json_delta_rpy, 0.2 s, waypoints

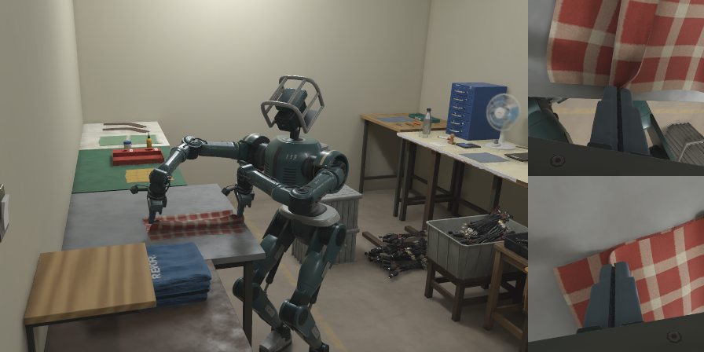R 601 -265 866, -2 -34 -94, -48 -82 31, 2. L 295 -65 867, -13 -30 -95, -49 -81 32, 2. Base. Camera 1716 1321 1639, -72 -63 -29, -67 74 2

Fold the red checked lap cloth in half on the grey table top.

{"right": {"position": {"x": -26.7, "y": -42.3, "z": 73.3}, "rotation": {"roll": 2.8, "pitch": -1.2, "yaw": 0.0}, "grip": 0.00}, "left": {"position": {"x": -23.6, "y": -38.0, "z": 69.7}, "rotation": {"roll": 2.0, "pitch": -1.2, "yaw": 0.0}, "grip": 0.00}, "base": {"forward": -0.3, "left": -0.5, "turn_left": -0.1}}
